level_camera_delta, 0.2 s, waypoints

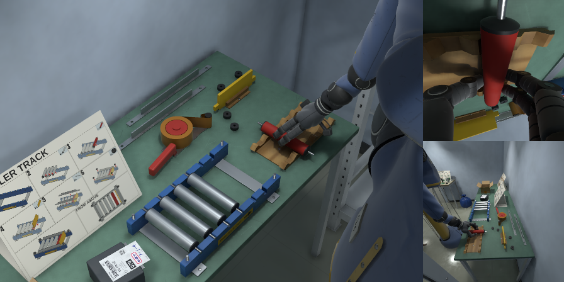R 253 1420 1399, -54 83 13, -62 -30 -72, 30, tips 0 -27 176, 15 26 178, -15 25 178. Base. Camera 1460, 0 72 70, 100 -1 0

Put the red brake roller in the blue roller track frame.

R500475500500500500485t500528488i500478492m500478492 B500500500
